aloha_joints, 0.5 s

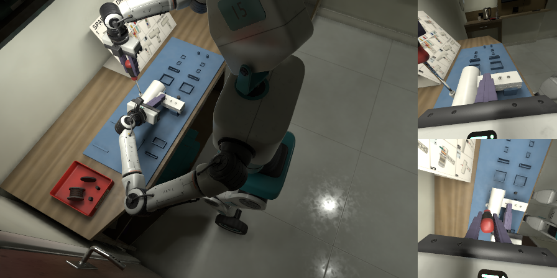R joints 114 8 -108 57 -62 90 138, 557 -58 226, 0 1 -100, -100 3 0, 30. L joints 57 33 -71 91 -65 48 -63, 453 -67 84, -7 -89 -45, -100 8 0, 0. Torso joints 330. Base. Camera 3 500 1091, 16 -41 -90, -93 -37 0
[0.991, 0.572, -1.244, 1.587, -1.129, 0.831, -1.102, 0.00, 1.981, 0.133, -1.892, 1.003, -1.085, 1.579, 2.406, 0.23, 0.330, 0.000, 0.000, 0.000]

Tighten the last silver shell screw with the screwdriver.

[0.992, 0.571, -1.248, 1.585, -1.133, 0.832, -1.099, 0.00, 1.928, 0.136, -1.781, 0.982, -1.188, 1.642, 1.354, 0.00, 0.330, 0.000, 0.000, 0.000]
